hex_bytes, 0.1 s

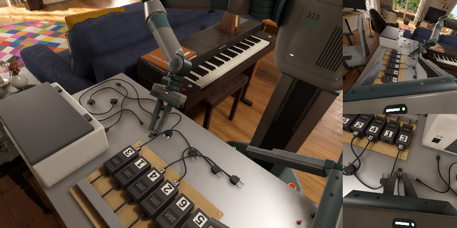R -39 629 573, -33 81 -49, -82 0 57, 24. L 125 338 181, -62 48 63, 53 -34 78, 128. Camera 647, 3 69 72, 100 -4 0

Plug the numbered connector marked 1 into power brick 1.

800800800800800800D03800800800800800800000
